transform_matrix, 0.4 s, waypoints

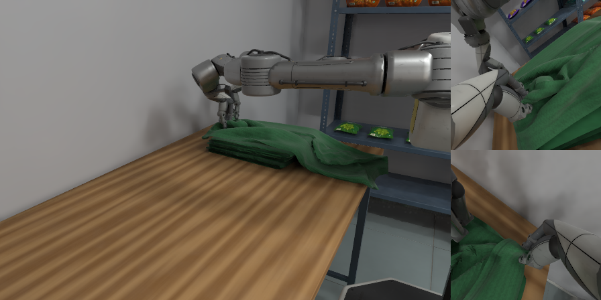R 806 -144 81, -24 0 -97, 97 0 -24, 0, tips 17 43 135, 25 59 136, 6 58 136, -11 52 131. L 756 14 90, 0 0 -100, -4 100 0, 0, tips 18 -46 132, 24 -61 135, 6 -60 134, -11 -57 132. Base. Camera 96 1095 475, 49 -80 -36, -85 -52 0
right matrix: -0.001 0.971 -0.240 0.806 1.000 0.000 -0.003 -0.144 -0.003 -0.240 -0.971 0.081; gripper: 0.000; thumb: 0.017 0.043 0.135; index: 0.025 0.059 0.136; middle: 0.006 0.058 0.136; ring: -0.011 0.052 0.131
left matrix: -0.999 -0.037 -0.003 0.756 -0.037 0.999 -0.003 0.014 0.003 -0.003 -1.000 0.090; gripper: 0.000; thumb: 0.018 -0.046 0.132; index: 0.024 -0.061 0.135; middle: 0.006 -0.060 0.134; ring: -0.011 -0.057 0.132
base: 0.000 0.000 0.000

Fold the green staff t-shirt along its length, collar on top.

right matrix: 0.000 0.971 -0.239 0.806 1.000 -0.001 -0.005 -0.144 -0.006 -0.239 -0.971 0.081; thumb: 0.018 0.055 0.132; index: 0.024 0.054 0.134; middle: 0.006 0.055 0.134
left matrix: -0.999 -0.038 -0.003 0.762 -0.038 0.999 -0.003 0.024 0.003 -0.003 -1.000 0.115; thumb: 0.018 -0.057 0.128; index: 0.023 -0.051 0.131; middle: 0.006 -0.058 0.133; ring: -0.011 -0.058 0.132
